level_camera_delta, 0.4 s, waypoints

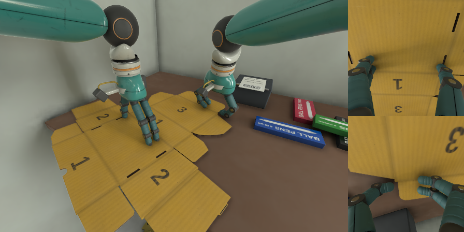R 133 261 426, 5 97 24, -70 -14 70, 44, tips 0 -31 130, 12 30 130, -12 29 130. L -104 253 333, 0 100 0, -67 0 74, 126, tips 0 76 145, 12 -74 147, -12 -74 146. Base. Head 13 34. Camera 1049, 0 56 83, 100 0 0

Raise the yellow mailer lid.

R500505501500500500501t500499501i500500501m500500500 L499511499500500500492t500495502i500506502m500505502 B500500500
